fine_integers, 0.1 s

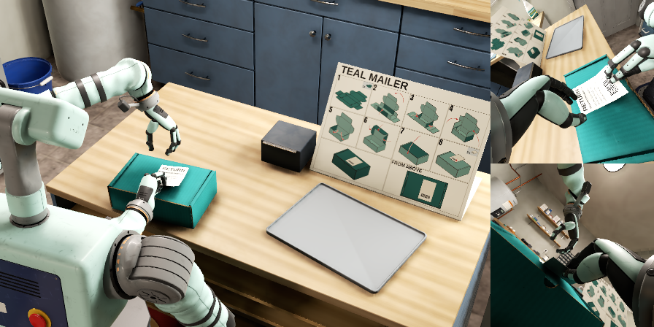R 470 -16 100, 84 -1 -54, 54 -1 84, 0, tips 13 33 104, 17 41 105, 4 43 105. L 558 22 136, -25 14 -96, -24 95 21, 30, tips 13 -18 104, 18 -60 105, 3 -60 105. Base. Camera -663 -680 1178, 73 28 -62, 34 -94 -2
47000,-1647,10034,16297,15981,8800,0,1259,3339,10411,1726,4070,10490,375,4329,10492,55836,2209,13643,3932,-28684,-2612,2968,1276,-1803,10419,1758,-6015,10520,330,-6047,10492,0,0,0

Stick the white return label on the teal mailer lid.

46911,-1699,9938,16549,16245,8521,37,1615,4641,9908,1682,3560,10283,397,4001,10349,55738,542,11515,3949,-28724,-2601,2968,1278,-1771,10424,1759,-5963,10519,322,-5978,10496,0,-2,-5
